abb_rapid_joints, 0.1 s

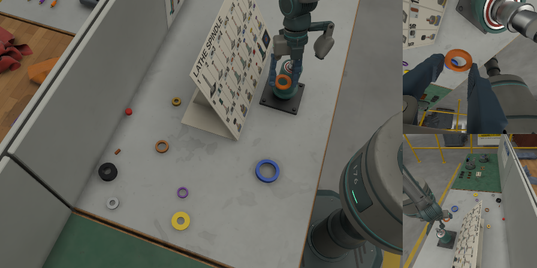R joints 52 43 110 11 49 -150, 324 -312 219, -11 37 -92, -99 -2 11, 51. Torso joints 344. Base. Camera 591 341 1116, 0 -46 -89, -100 -2 1
MoveAbsJ [51.6,42.6,109.7,10.9,49.4,-150.0], vmax, fine, tool0;
g_MoveTo 51.1;
Set_torso [344.2];
Set_base [0.0,0.0,0.0];

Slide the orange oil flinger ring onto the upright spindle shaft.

MoveAbsJ [55.1,37.9,107.5,10.5,56.2,-148.9], vmax, fine, tool0;
g_MoveTo 43.8;
Set_base [0.1,-0.1,0.0];
